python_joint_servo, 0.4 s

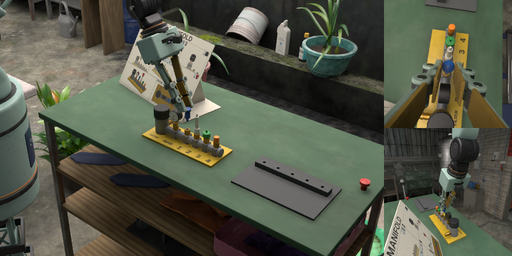R joints -21 44 135 79 -28 -3, 628 57 155, 27 -39 -88, -83 -56 0, 22. Torso joints 255. Base. Camera 217 -1399 976, 25 82 -52, 96 -29 1
arm.servo_j([-0.359, 0.765, 2.348, 1.379, -0.491, -0.051])
arm.gripper.move(0.022)
torso.move(0.255)
base.move(0.000, 0.000, 0.000)

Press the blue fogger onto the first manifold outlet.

arm.servo_j([-0.362, 0.797, 2.338, 1.356, -0.498, -0.028])
arm.gripper.move(0.000)
